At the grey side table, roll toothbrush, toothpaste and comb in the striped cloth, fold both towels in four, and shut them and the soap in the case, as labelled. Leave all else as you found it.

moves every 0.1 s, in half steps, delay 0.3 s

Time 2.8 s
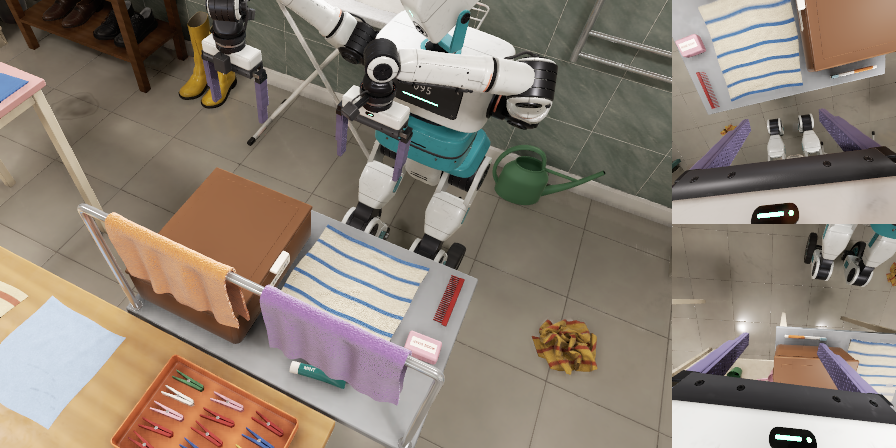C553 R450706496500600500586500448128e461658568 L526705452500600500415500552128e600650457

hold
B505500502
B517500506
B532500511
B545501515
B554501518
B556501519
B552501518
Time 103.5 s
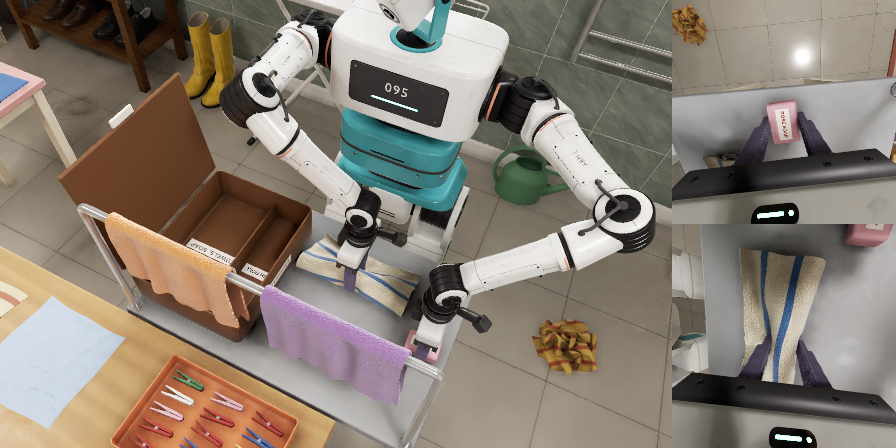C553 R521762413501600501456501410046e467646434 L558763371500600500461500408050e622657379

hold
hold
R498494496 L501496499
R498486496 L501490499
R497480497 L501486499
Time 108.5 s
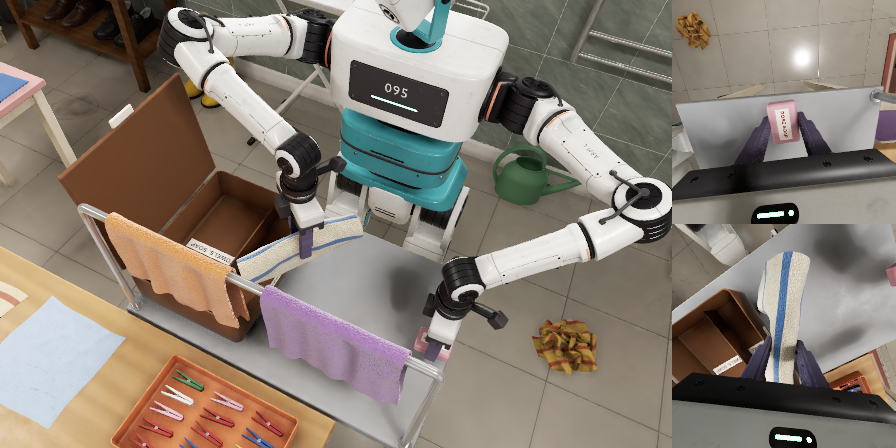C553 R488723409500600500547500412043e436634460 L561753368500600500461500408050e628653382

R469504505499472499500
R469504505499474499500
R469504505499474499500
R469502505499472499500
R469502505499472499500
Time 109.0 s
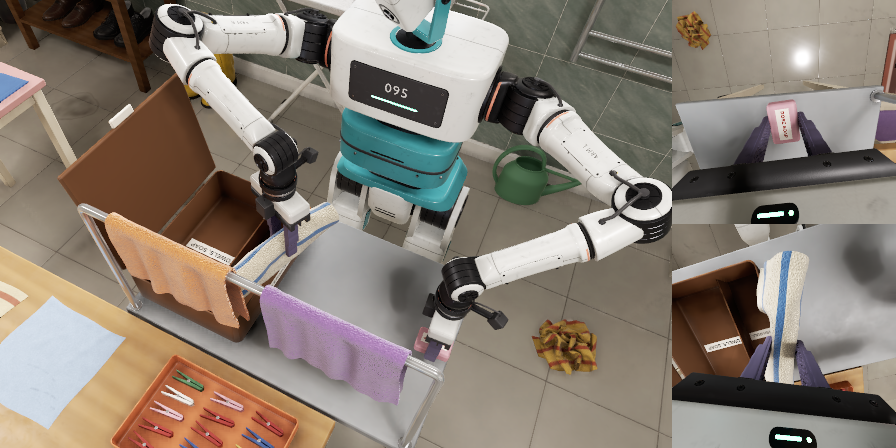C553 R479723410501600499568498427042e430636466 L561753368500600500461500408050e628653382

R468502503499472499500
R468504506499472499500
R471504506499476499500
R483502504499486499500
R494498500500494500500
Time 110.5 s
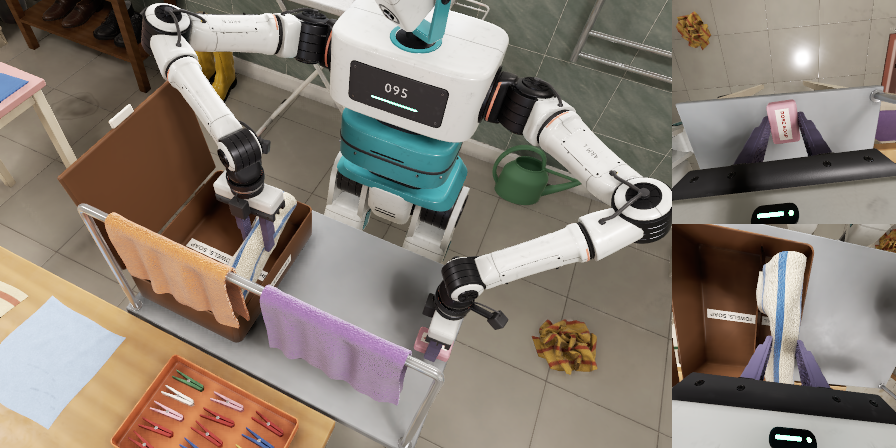C553 R467725412504600498590495456042e424641475 L561753368500600500461500408050e628653382

Re507480498
Re517452499
Re525442496
Re528442496
Re532444494
Re536444492
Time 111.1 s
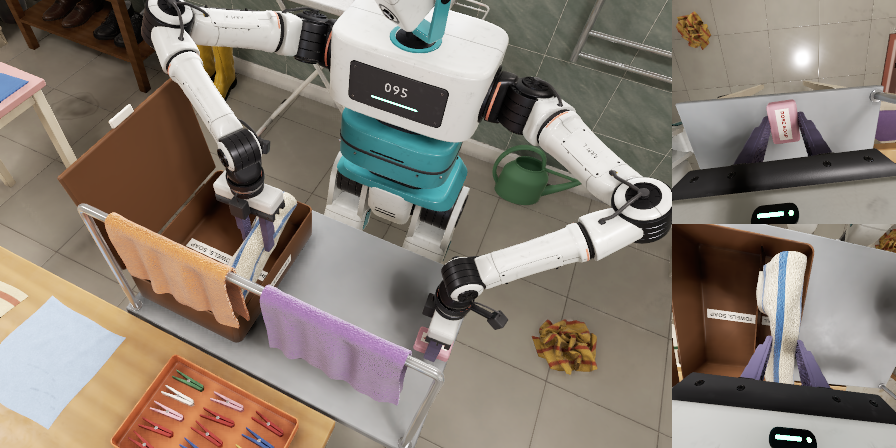C553 R468725412504600498590495456042e427633474 L561753368500600500461500408050e628653381

Re539446492
Re535456491
hold
hold
hold
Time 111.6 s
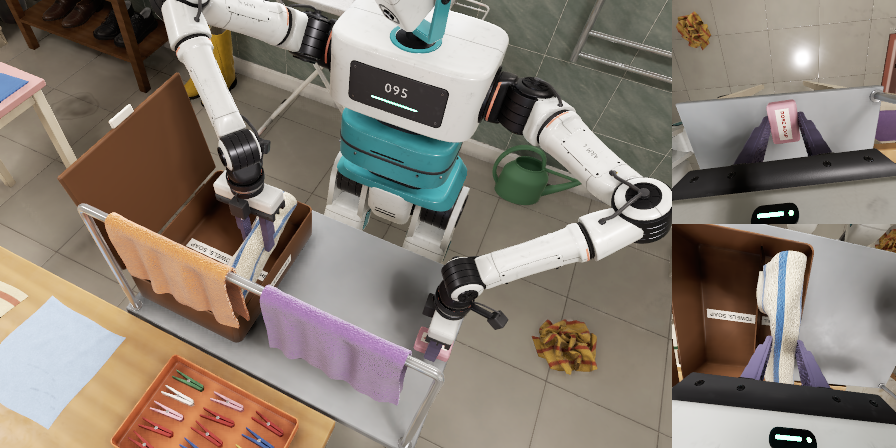C553 R468725412504600498590495456042e437619472 L561753368500600500461500408050e628653381

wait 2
R499508501500504500500
R496518504500506500500
R495522506500506500500e489516501
R495520506500506500500e485520502
R496520504500508500500e486520501
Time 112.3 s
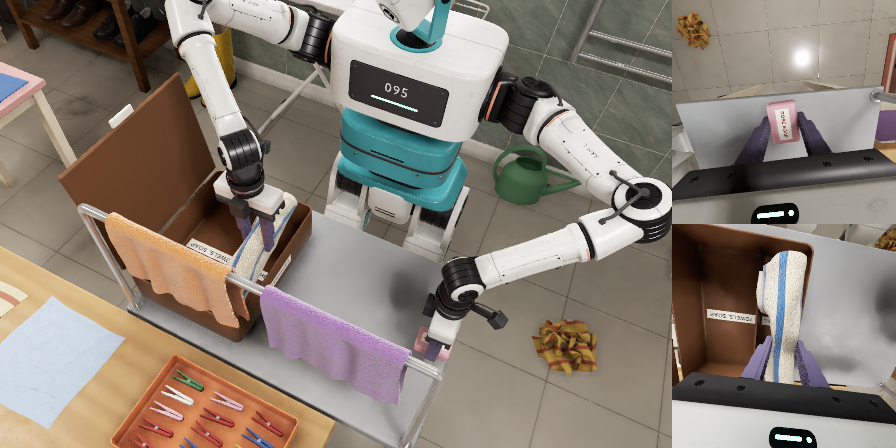C553 R467726412504600498589495454042e437619471 L561753368500600500461500408050e628653381

R496520504499506499500e487518499
R497524503498504496500e483522504
R500526500495502493500e479526508
R501526499495500493497e475532510
R501524501495500493497e477534511
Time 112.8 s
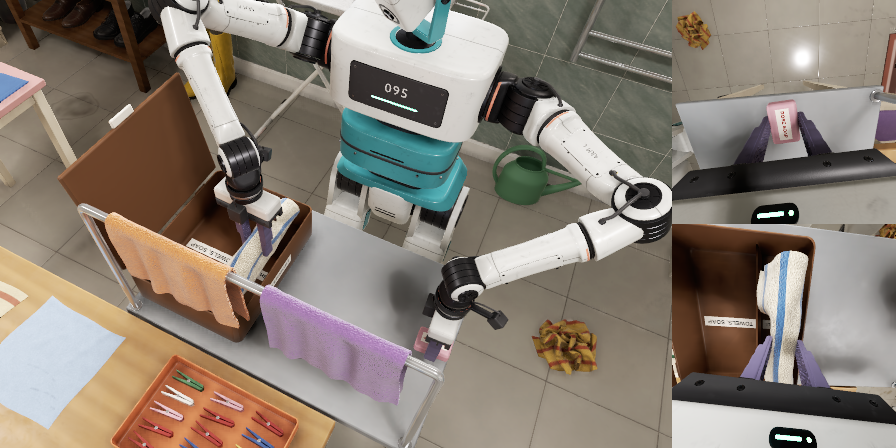C553 R466732413505600497586494449042e433625472 L561752368500600500461500408050e628653381

R500528500495500493500e477532514
R500526500495500493500e481532510
R500514500497500495500e488518508
R500504500500500497497
R500500500500500500500
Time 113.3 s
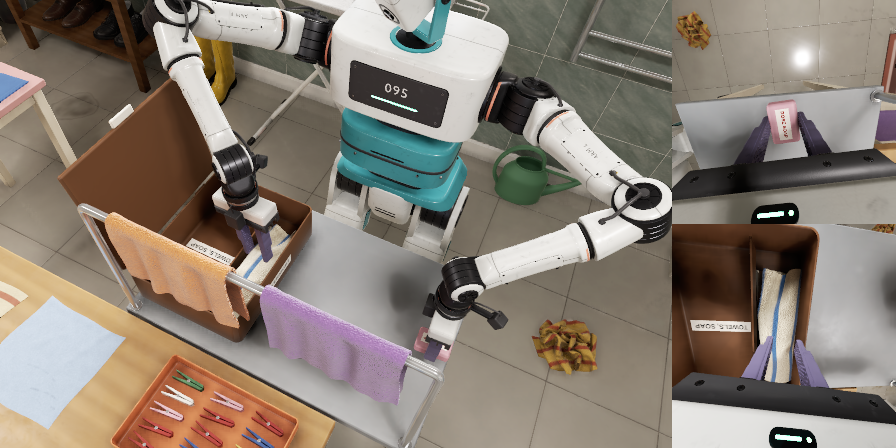C553 R466739413512599493585486449038e427634474 L561753368500600500461500408050e628653382

R500500500500500500497
hold
R500500500500500500497
hold
R500500500500500500497
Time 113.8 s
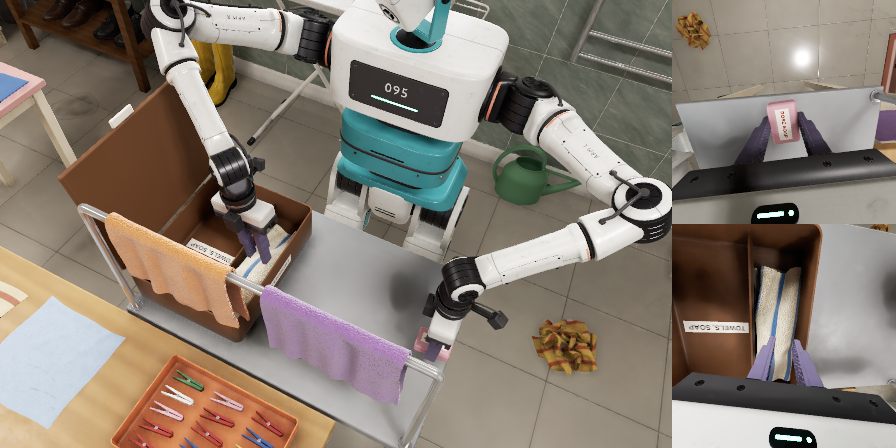C553 R466740413514599492585484449032e426634475 L561753368500600500461500408050e628653381

hold
R500500500500500500497
hold
R500500500500500500497
hold
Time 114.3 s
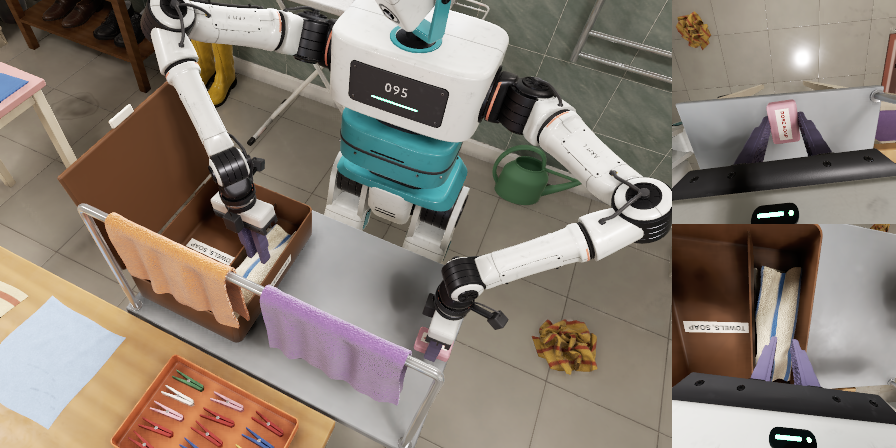C553 R466740413514599492585484449023e426634475 L561753368500600500461500408050e628653382

R500500500500500500497
hold
R500500500500500500497
hold
R500500500500500500497
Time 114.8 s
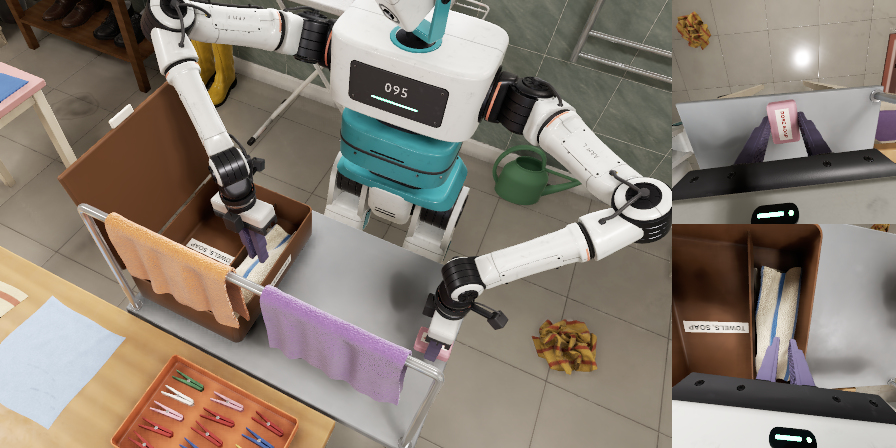C553 R466740413513599492585484449017e426634475 L561753368500600500461500408050e628653381

hold
R500500500500500500497
hold
R500498500500500500537
R499478501502504504500e498494509
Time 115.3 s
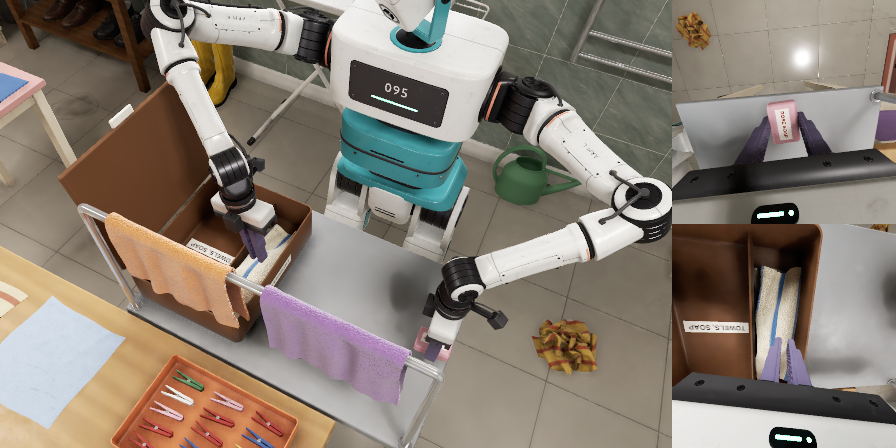C553 R466740413513599492585484449006e426634475 L561753368500600500461500408050e628653382

R493444502505508507540e497492516
R489424503508510509540e495492517
R489418503509512511523e498488514
R483428504506518508500
R476444506500524506500
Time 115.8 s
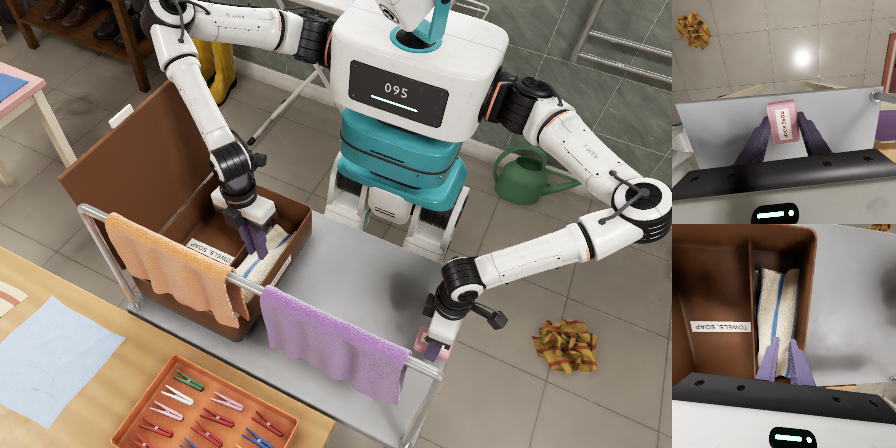C553 R465733414510599494583488446040e426633478 L561753368500600500461500408050e628653381

R472454507495528503500
R474456509495530503503
R472454507495532503500
R472454507496532502500
R472456507494530500500
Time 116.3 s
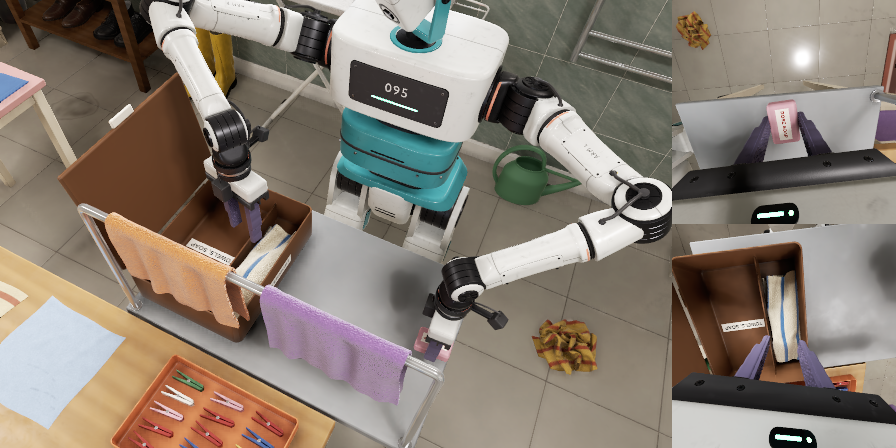C553 R459716415503600493570493429055e425628485 L561753368500600500461500408050e628653381

R469456507493530502504
R471454509495530503500
R472454507495530503500
R471454506495530503500
R469454507495530503500
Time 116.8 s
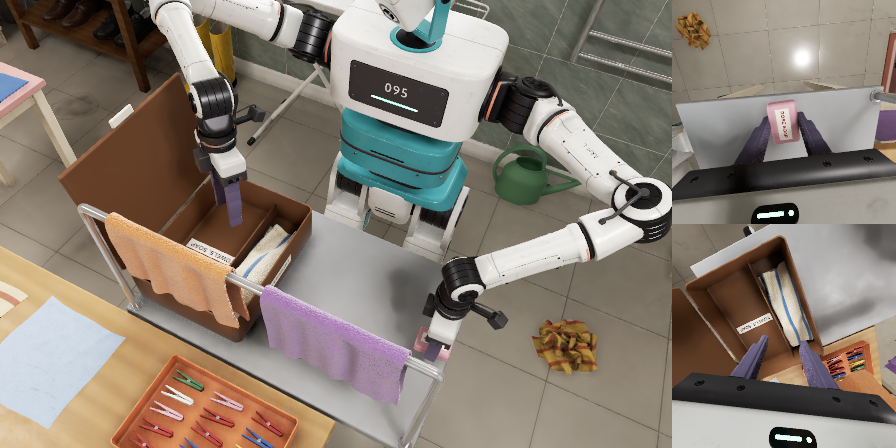C553 R452703417498599487547490412059e424625495 L561753368500600500461500408050e628653381

R478466507496522502500e497502516
R492486503499510501500e496506504
hold
hold
L500494503500502500500
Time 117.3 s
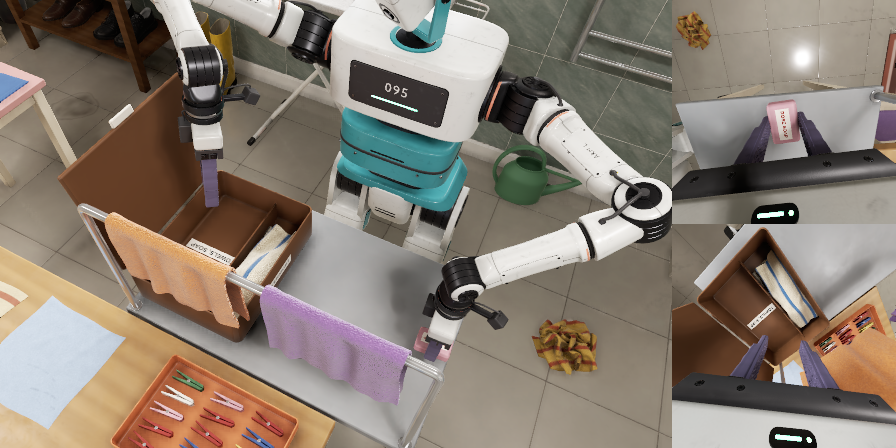C553 R445692419493598484525486404059e424625500 L561752368500600500461500408050e628653381

L494470516500508500500
L489444528500516500500
L488432535500520500500
L488432537500520500500
L486432536500520500500
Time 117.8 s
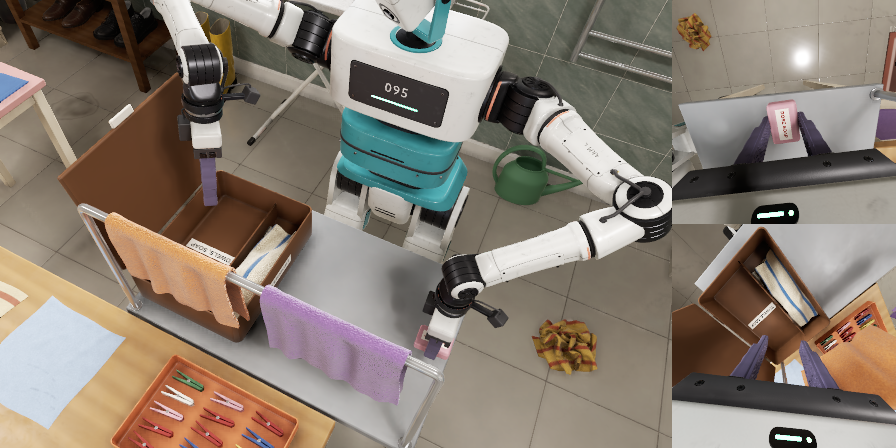C553 R445692419492598484525487404059e424625500 L560748370500600500457500410050e629650382

L488436532500518500500
L493462520501512499500
L499488507
hold
hold
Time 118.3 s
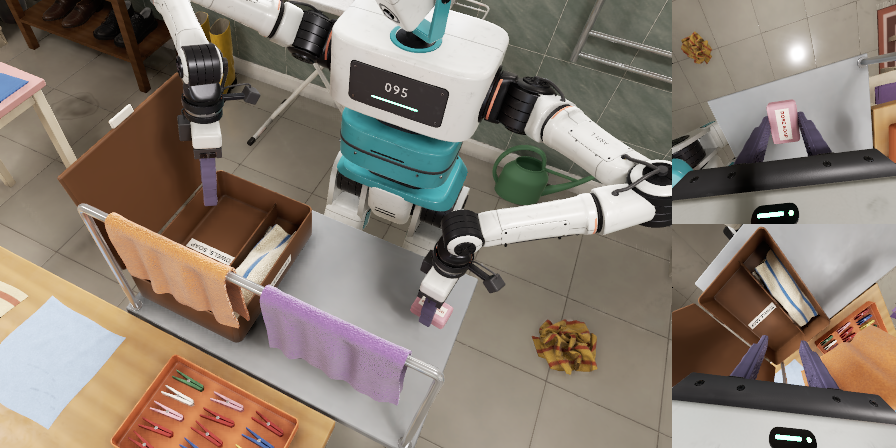C553 R445692419492598484525487404059e424625500 L557731379500600499442499419050e630644384

B500500499
B501500489
B503500472
R497500500 L497500500 B505500455
R496502502 B505500445
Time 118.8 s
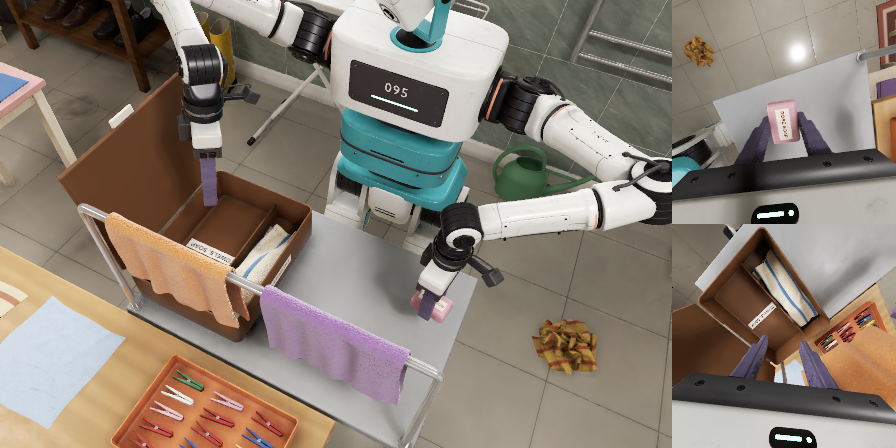C553 R445692419492598484524487404059e424625501 L557730379501600500441500420050e629644383

B505500445
B505500455
B503500472
hold
R503498497
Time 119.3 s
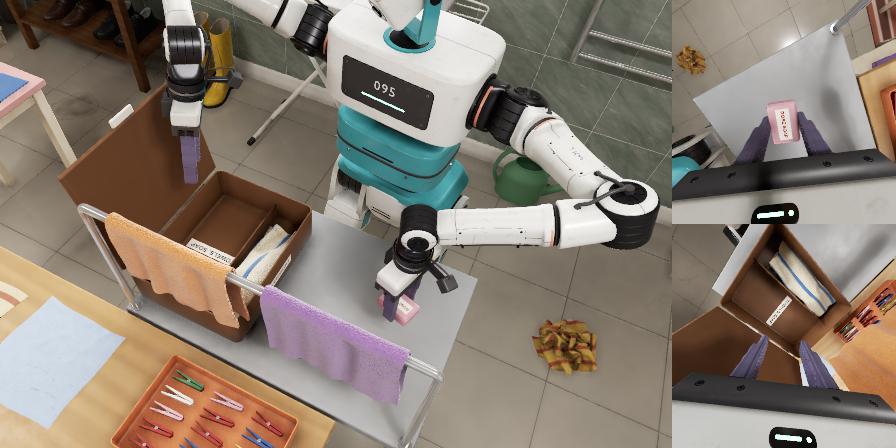C553 R432693437490598486507486401059e426625522 L536730378501600500427500431050e606644368

hold
R500500500
L500500500
hold
hold
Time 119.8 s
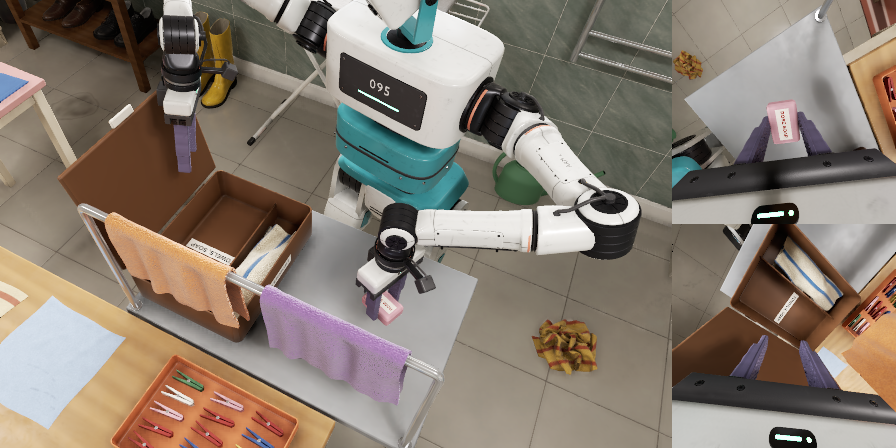C553 R431692440489598486504487401059e427625524 L532730378501600500425500433050e604644367

hold
R498484482496506499500 L477498525500510503500
R497466465493512499497 L455496551500522503500
R496460456493512499500 L444496560500526503500
R496462456493512499500 L444496560502526504500
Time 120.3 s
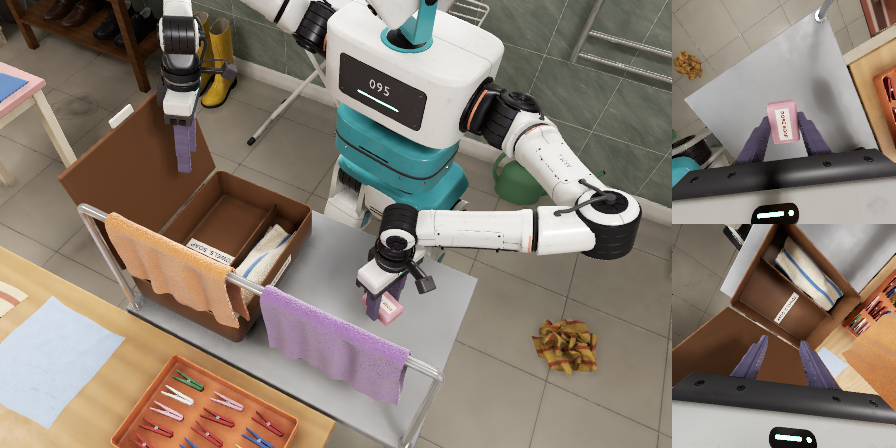C553 R430691439489598485502485401059e427624523 L531730380500600500424500436050e602644367

R496462456491514498500 L445496561502524504500e435492501
R495460458491514498500 L447496560502524504500e434488505
R495460458490512499500 L444494560502526504500
R496460456490512499496 L445494558500526506500
R496460456491514498500 L447496560502524507500
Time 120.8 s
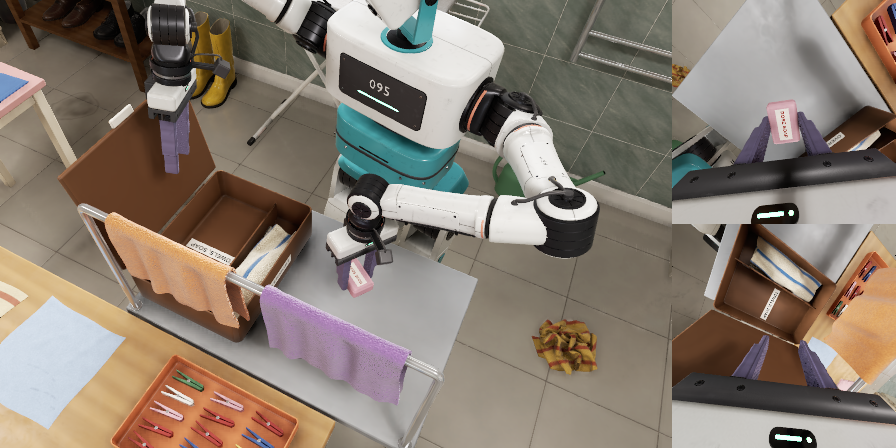C553 R429680427489597480489479403056e430619515 L516729396497600501410498456050e584642367

R495462458493514499500 L447496560503524505500
R495462458492512500500e517480472 L444496560502526504500
R495464458490512499497e518482473 L444496560500526506500
R494472462493510499500 L444498557500526506500
R491484465497508497500 L443502551500526508500e441504527
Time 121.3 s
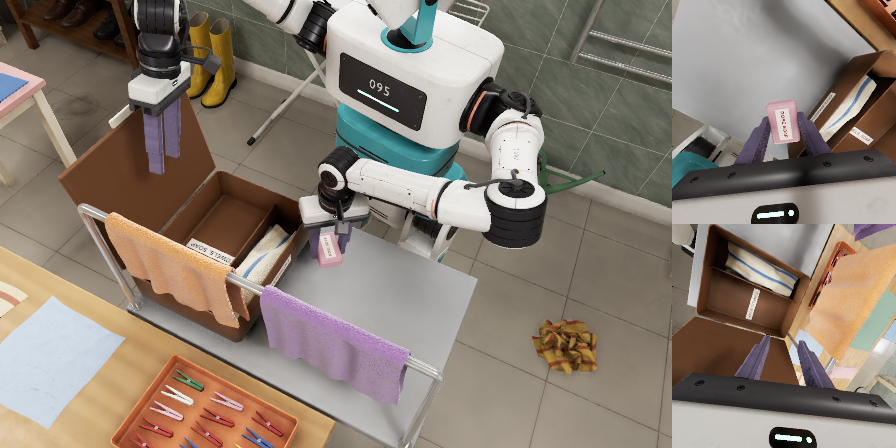C553 R428670416487596475477472407052e433615507 L501728413493600503403494478050e566642371

R491490468499508499500 L440504549500526508500
R491492468499508499500 L440504549499526510500
R491490468499508499500 L441502551499526510500
R491490468499506499497 L441502551499526510500
R493492469499506499500 L439502550500526508500
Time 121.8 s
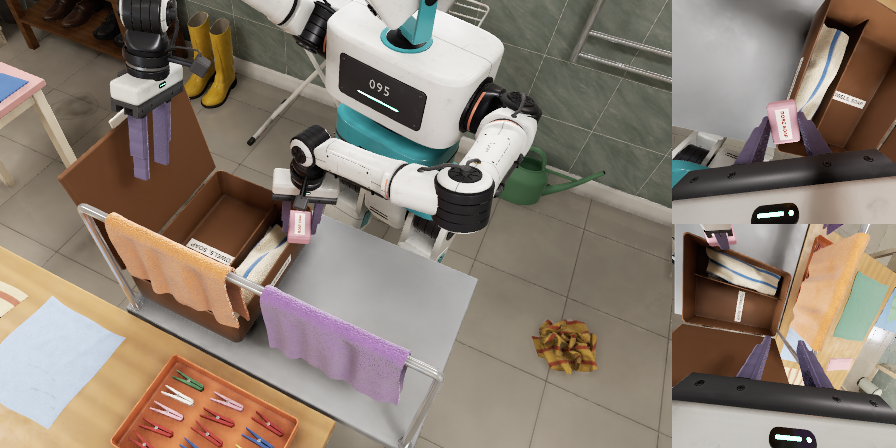C553 R426665406486595473469470410049e437613498 L485729427488599505401488503050e550643378

R491492468499508499496 L439504550499526507500
R491490468499508499500 L441504551498526509500
R491490468499508499500 L441502551499526510500
R493490469497508497500 L441502551499526510500
R493494469499506499500 L443506548500524508500
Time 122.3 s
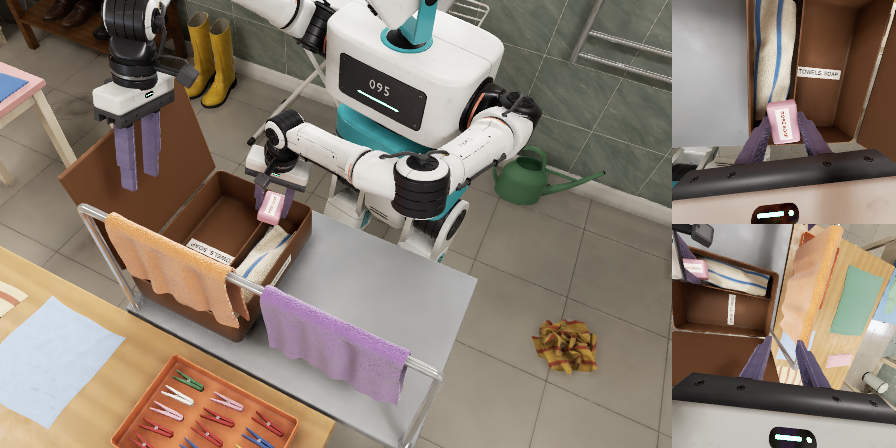C553 R423662397486595473462470413045e440614489 L469730442482598507406481528050e536648388

R490502475 L453522538500514506500
R493512481 L465536525
R492516485 L470544519
R492514485 L473542516
R495510490 L484526509
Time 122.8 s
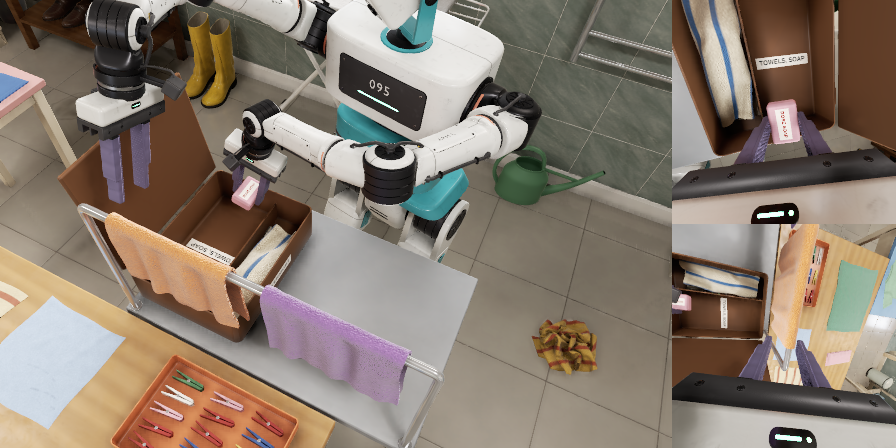C553 R421662390486595473458470414045e443616480 L455734453479597511413476543050e526654399

hold
hold
L500498500
L500502500
L499524501500502500500e499528499
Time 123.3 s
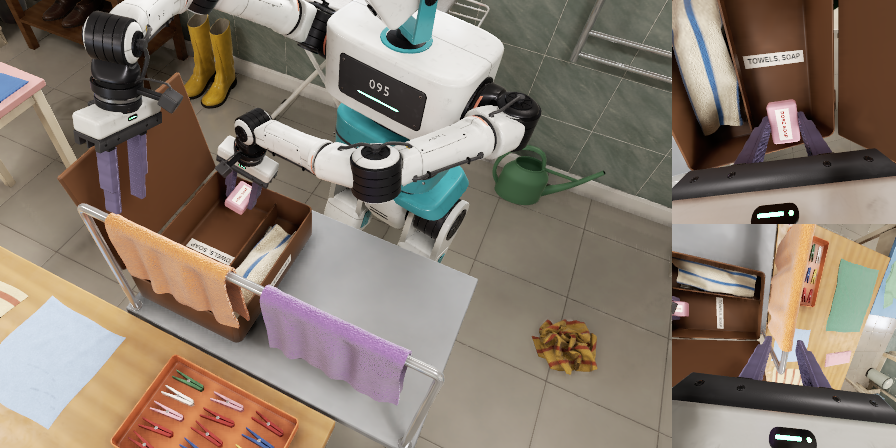C553 R420664388486595473458469414045e443618478 L451740455478597511413476542050e523658402

L500546503e499554501
L499556501e506570500
L500556500e506574503
L501550501e507562504
L501528501e506538503
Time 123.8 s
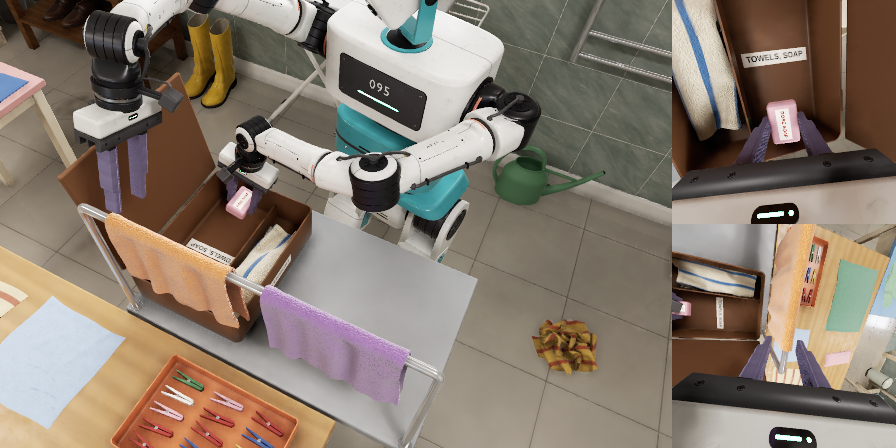C553 R420664388486595473458469414045e443617478 L451748455479597511413476543050e523668403

L500508500e501510501
hold
hold
hold
L500500500
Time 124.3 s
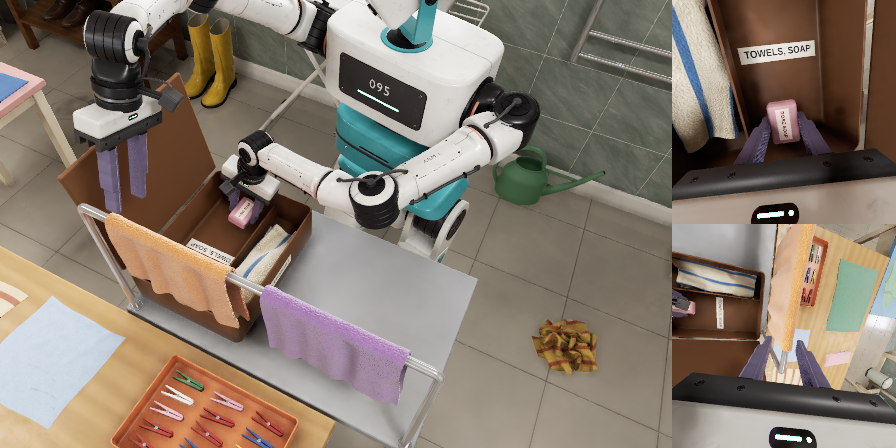C553 R420664388486595473458469414045e443618478 L451756456478597511413476543050e524677403

L500504500e503510500
L500506500e504518501
L500506500e504520501
L500506500e504518501
L501508499e504518501
Le504512501
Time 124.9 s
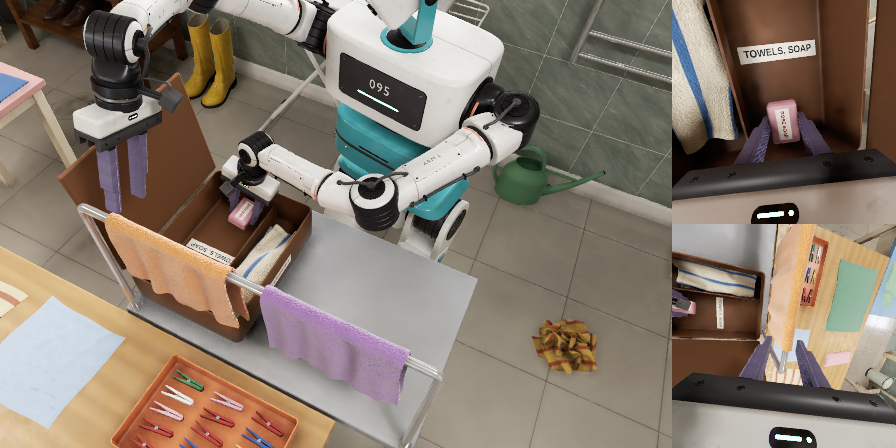C553 R420664388486595473458469414045e443618478 L451757456478597511413476543050e525679404

L500502500
hold
hold
hold
hold
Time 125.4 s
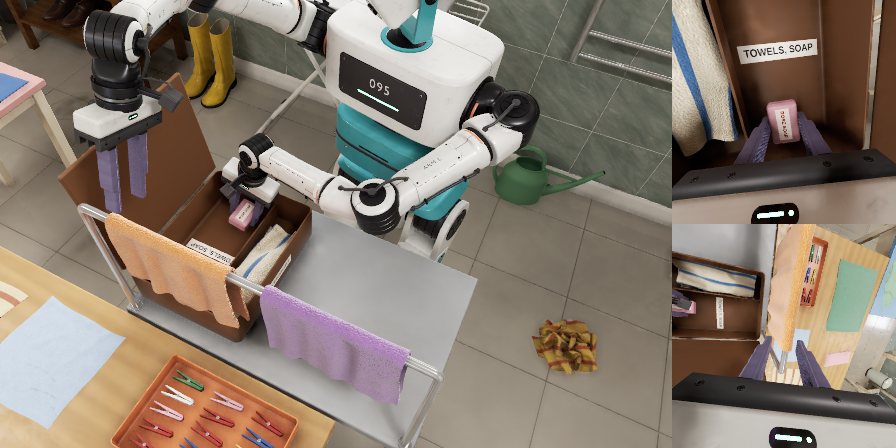C553 R420664388486595473458469414045e443617478 L451758456478597511413476543050e526682404

L497500497505500497500
L497502495510500495500
L497504495510498495500
L499506499
L500506500503500500500
L500508500
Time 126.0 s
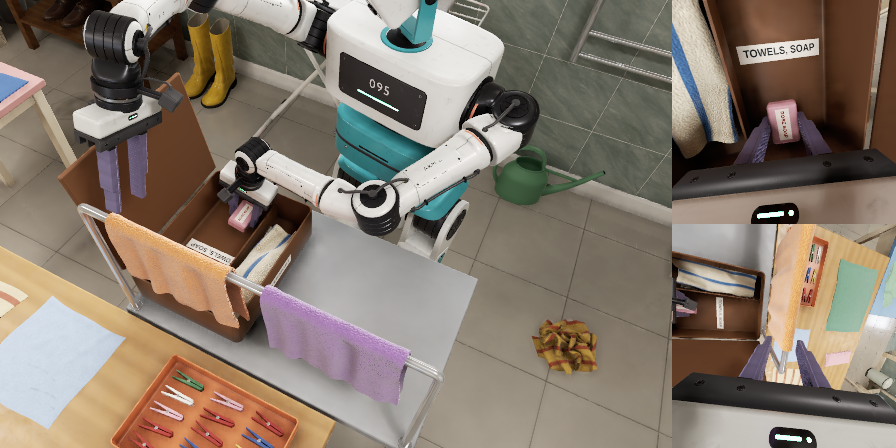C553 R420664388486595473458469414045e443617478 L451758455481597516412476541050e526683404

L500508500
L500508500
L500500500
hold
L500496500
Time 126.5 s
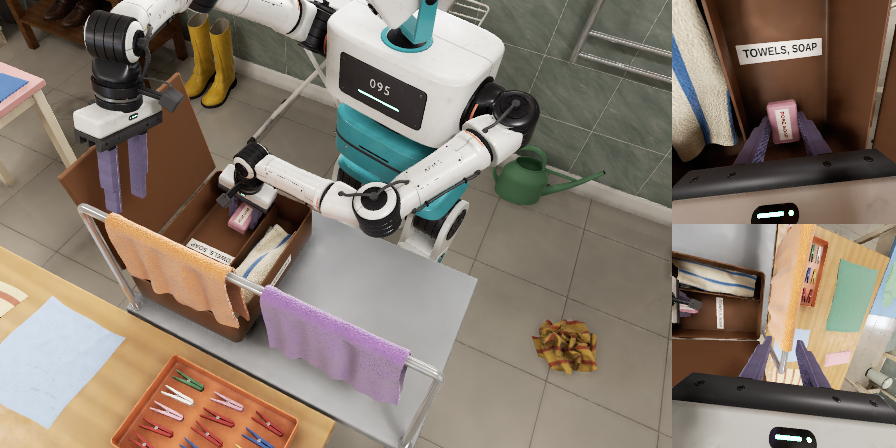C553 R420664388486595473458469414045e443617478 L451760455481597517412476541050e526684404

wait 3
L500500500500500500490
L500500500500500500490
L500500500500500500490
hold
L499498501
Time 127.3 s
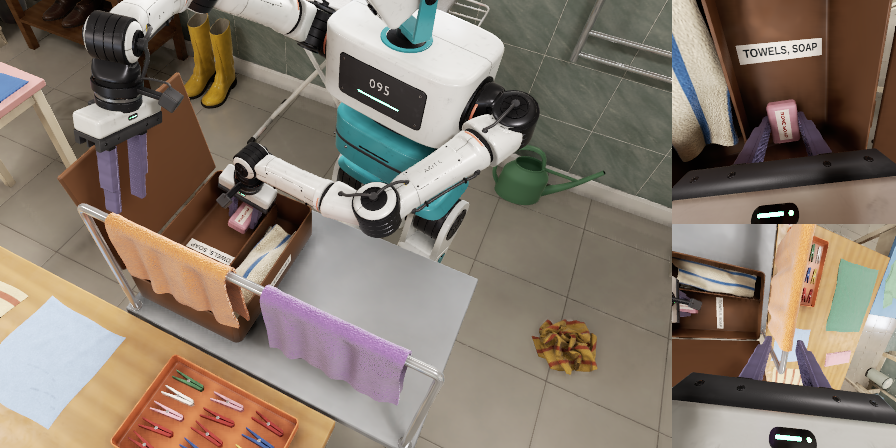C553 R420664388486595473458469414045e443617478 L451760455481597517412476541050e526684404

hold
L499500501500500500513
hold
L500500500
hold
hold
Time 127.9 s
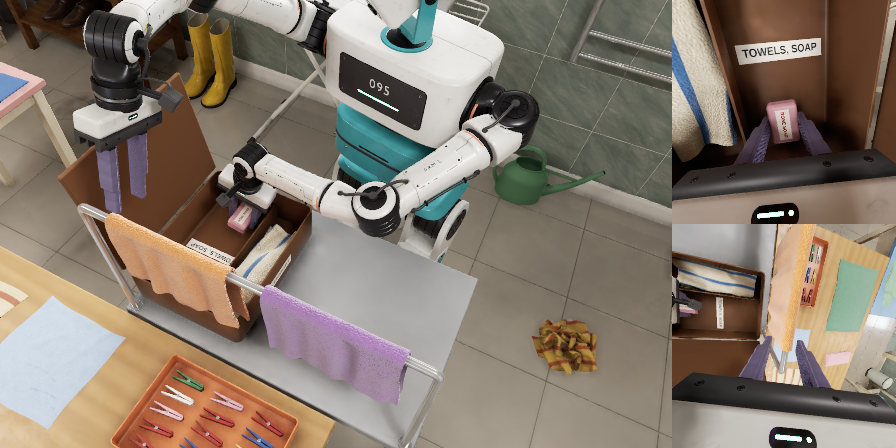C553 R420664388486595473458469414045e443617478 L450760455481597517412476541049e526684404

hold
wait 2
L503478497
L504456493
L505448491
L508446491
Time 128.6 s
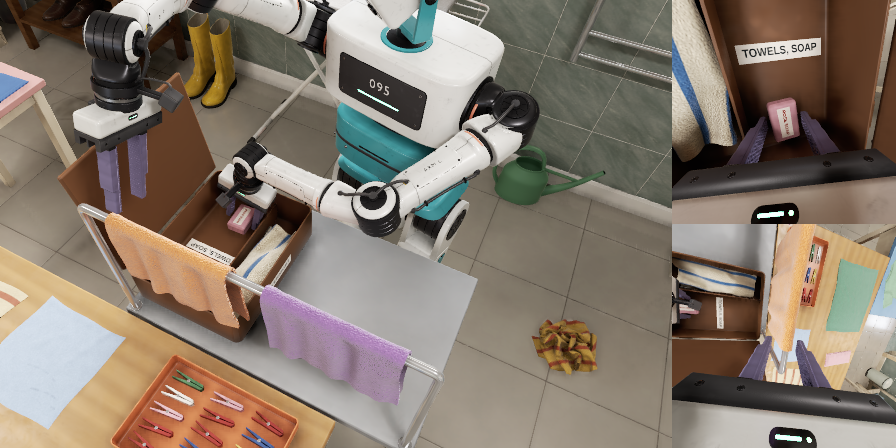C553 R420664388486595473458469414045e443617478 L450758455481597517412476541062e526683403

L511436491497500500500
L512424489496500502500
L513420488496500502500
L519424485497498500497
L540450474498488496500
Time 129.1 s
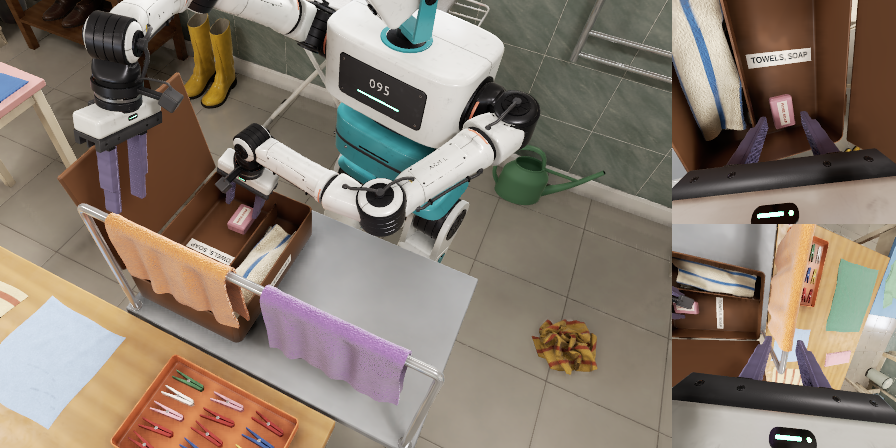C553 R420664388486595473458469414045e443617478 L453741452480597515412476541062e527674398

L563480460498476493500
L574494453501472493500
L575496452502470491494
L575496452501470490500
L574496453501470490500
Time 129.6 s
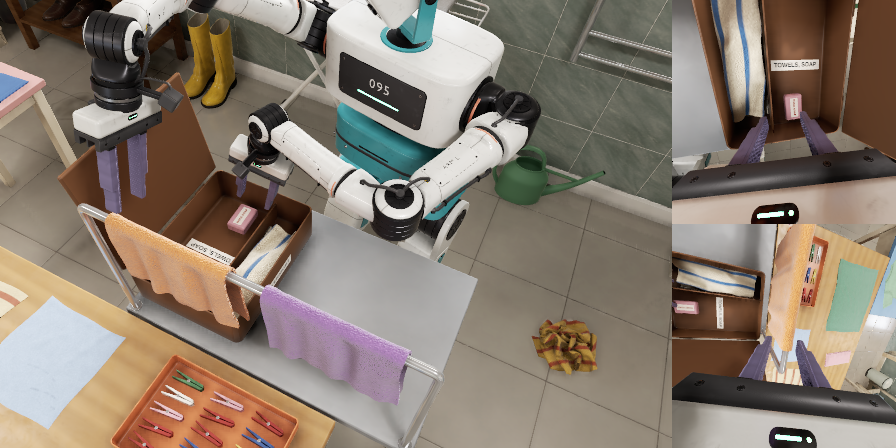C553 R420664388486595473458469414045e443617478 L465729444481598511407478529059e535668387

L574496453501470490500
L577496453501470490495
L577496453500470492500e560504465
L574496453500470492497
L574496453501470490500
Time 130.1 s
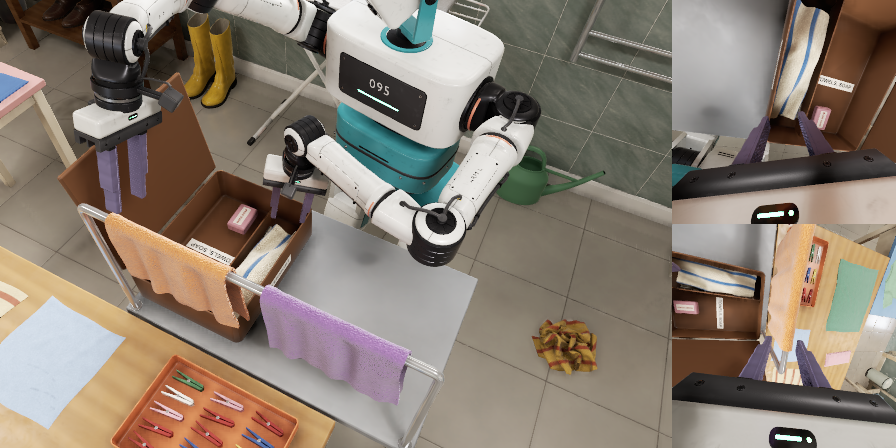C553 R420664388486595473458469414045e443617478 L486728431486599507401486500048e551667375

L575496455501470490500
L576504458501470493500
L577512459500468494496
L577516462500468494500
L577516462500468494497
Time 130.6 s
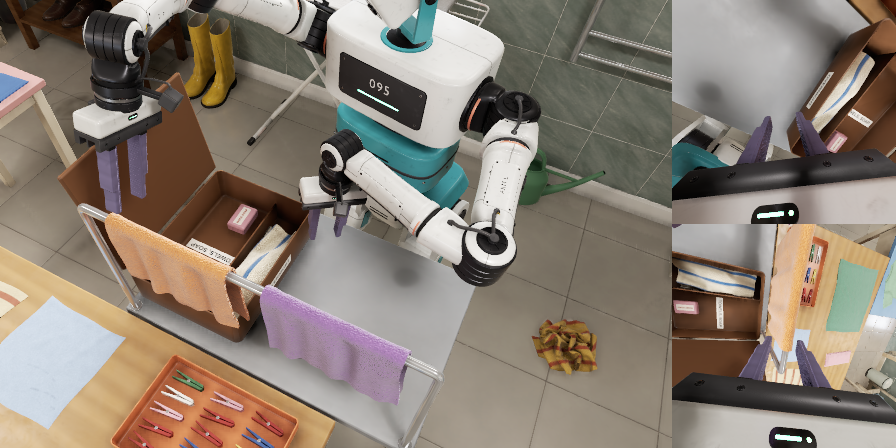C553 R420664388486595473458469414045e443617478 L506727418491599504404492472045e570667367

L577516462500468494500
L579518463500468494500
L579518463500468494500
L577516462500468494496
L577516462500468494500
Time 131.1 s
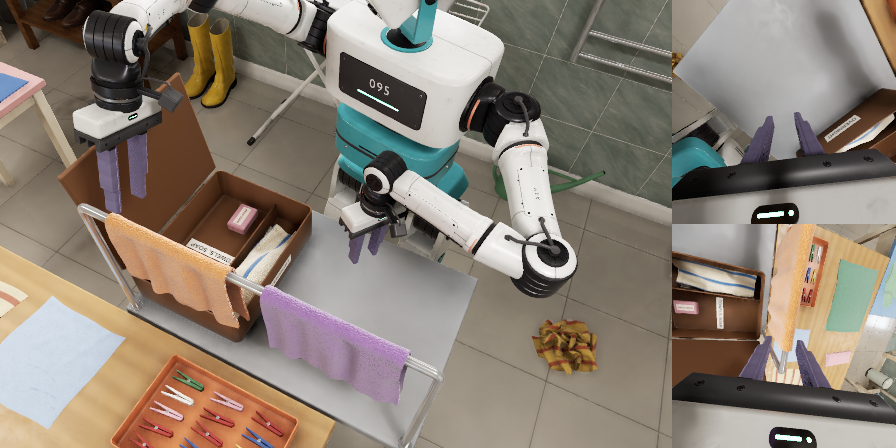C553 R420664388486595473458469414045e443617478 L528732408494600502417496444038e594669365

L577516462500468494500
L579516463500468494500
L579516463498466496496
L577516462498466496500
L572516465501470496500
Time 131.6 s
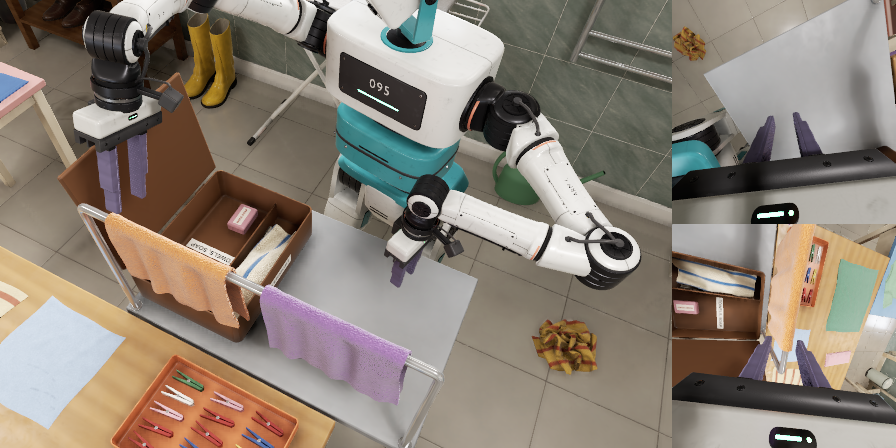C553 R420664388486595473458469414045e443617478 L549736397498600501438499422034e621668371

L546510479500482497500
hold
hold
hold
hold
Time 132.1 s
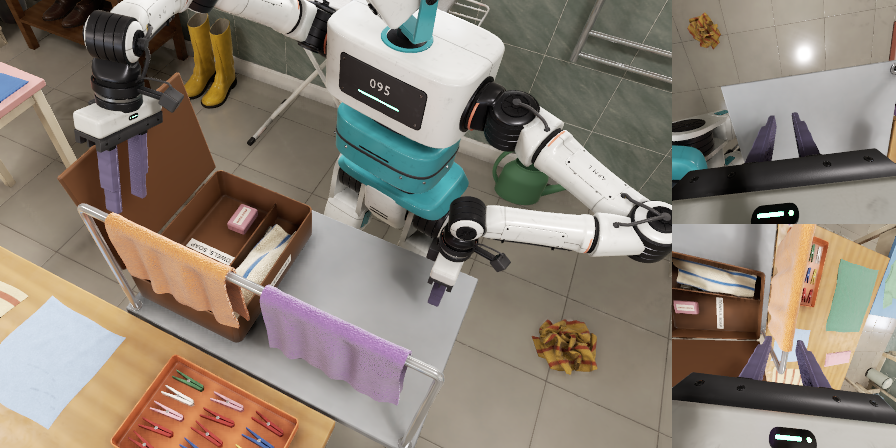C553 R420664388486595473458469414045e443617478 L563739390500600500456500410030e638666381

hold
R517504517504488501503
R533506535510476504507
R539506540511470502500
R539508540511470502510
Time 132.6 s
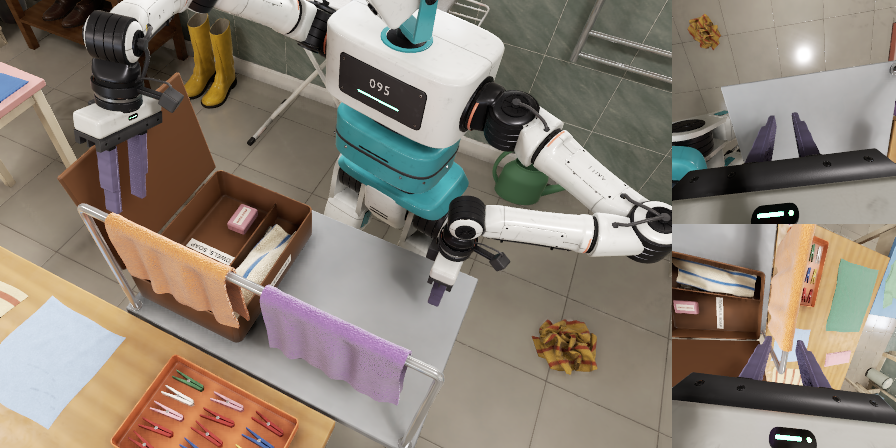C553 R422665389487595473461470413045e442617480 L563739390500600500456500410030e637666380

R539508540513470504500
R538510539513470504500
R534526528510470501500
R529544518507468498503
R529554513506468500500
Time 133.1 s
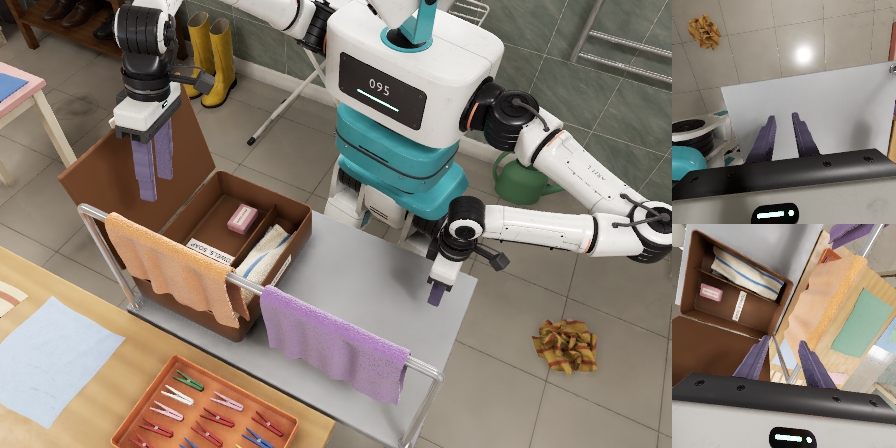C553 R432667400490598481489479403055e440615487 L563739390500600500456500410030e637666380

R528554511506468500500e488512508
R529552513506468500500
R529552513506468500500
R528554511506468500500
R528552511506468500504
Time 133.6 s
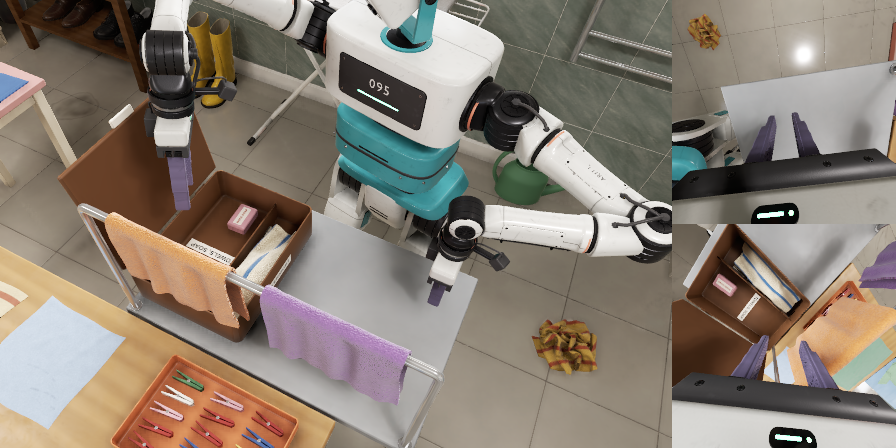C553 R440680404495599484519485403058e436619490 L563739390500600500456500410030e637666380

R528552511506470500500
R528552514506470500505
R528552514504468498500
R528552511503468500500
R528552511504468501500e497516489
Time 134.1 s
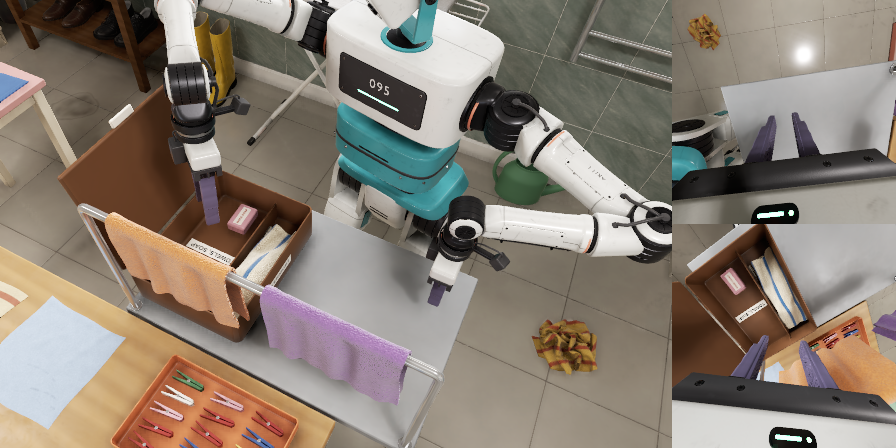C553 R448694408499599488547490412062e432624489 L563739390500600500456500410030e637666380

R528552511506468500500e498514487
R528552514506468500500
R528552514506468500504
R526552513504468501500
R526552513504468501505
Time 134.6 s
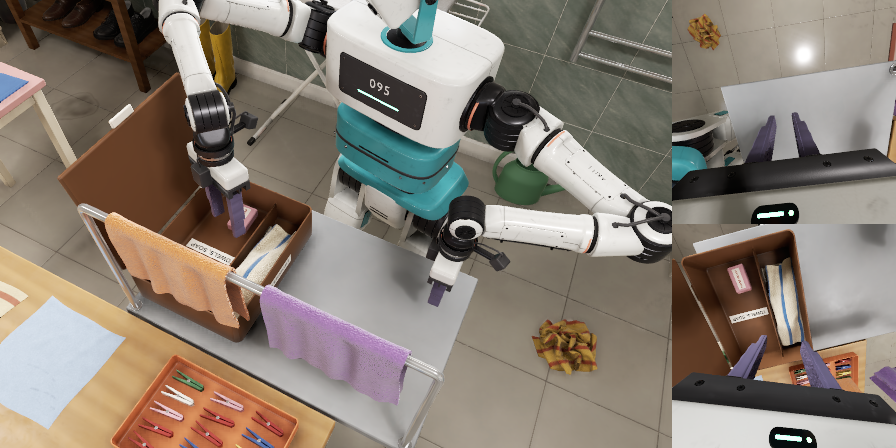C553 R455709411502600492571493430063e430630486 L563739390500600500456500410030e637666380

R528552514506468500500
R525554511506472500500
R516566506503482500500
R506578503e499532483
R499584501e499534483
